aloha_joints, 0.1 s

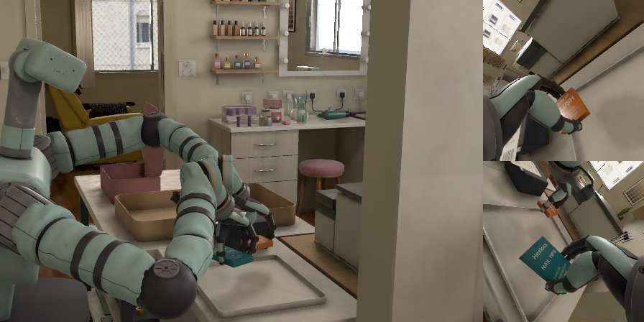R joints 64 58 -34 124 94 -103 74, 489 -141 105, 1 1 -100, 89 45 1, 49, tips 12 6 104, 18 68 105, 3 68 105. L joints 109 36 -91 89 94 -96 129, 593 36 72, 1 1 -100, -95 -33 -1, 51, tips 12 -5 104, 17 -68 105, 4 -69 105. Torso joints 199. Base. Camera 155 -1395 567, 26 94 -20, 96 -26 1
[1.900, 0.636, -1.585, 1.556, 1.638, -1.675, 2.250, 0.63, 0.012, -0.005, 0.104, 0.017, -0.068, 0.105, 0.004, -0.069, 0.105, 1.110, 1.019, -0.585, 2.172, 1.638, -1.800, 1.299, 0.61, 0.012, 0.006, 0.104, 0.018, 0.068, 0.105, 0.003, 0.068, 0.105, 0.199, 0.000, 0.000, 0.000]

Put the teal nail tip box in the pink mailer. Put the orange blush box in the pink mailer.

[1.890, 0.778, -1.532, 1.708, 1.599, -1.610, 2.086, 0.45, 0.014, -0.028, 0.102, 0.017, -0.054, 0.103, 0.004, -0.062, 0.104, 1.082, 1.058, -0.472, 2.099, 1.800, -1.738, 0.967, 0.43, 0.014, 0.027, 0.102, 0.018, 0.055, 0.104, 0.003, 0.062, 0.104, 0.199, 0.000, 0.000, 0.000]
